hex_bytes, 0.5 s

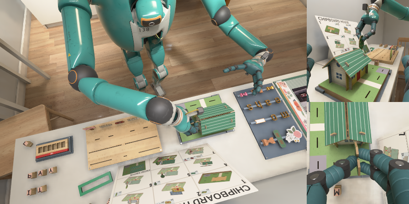R 130 567 126, 54 84 4, 21 -9 -97, 0, tips 0 -8 145, 12 6 146, -12 7 146. L 358 574 316, -71 -18 -68, -70 5 71, 126, tips 0 76 146, 12 -74 147, -12 -74 147. Base. Camera 1524, -3 93 36, 100 3 0

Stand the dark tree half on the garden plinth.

6FB7CB9A5800800800FFF800800800800800800800800800800800800800800800006800800800800800800800800800800800800
